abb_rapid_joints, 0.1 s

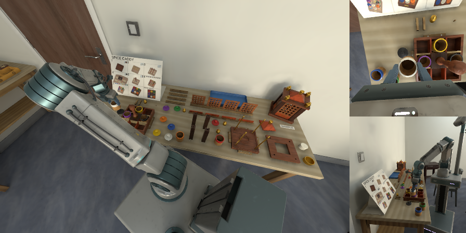R joints -15 45 -40 91 25 45 37, 627 -157 144, 8 -19 -98, -93 -38 -1, 51. Torso joints 558. Base. Head -55 52. Camera -33 89 742, 36 -50 -79, -82 -58 0
MoveAbsJ [-14.5,45.5,-39.7,91.4,25.0,45.3,37.1], vmax, fine, tool0;
g_MoveTo 50.6;
Set_torso [557.8];
Set_base [0.0,0.0,0.0];
Set_head [-54.6,52.0];

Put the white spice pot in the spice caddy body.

MoveAbsJ [-19.5,38.8,-41.3,104.1,23.5,39.6,37.1], vmax, fine, tool0;
g_MoveTo 40.7;
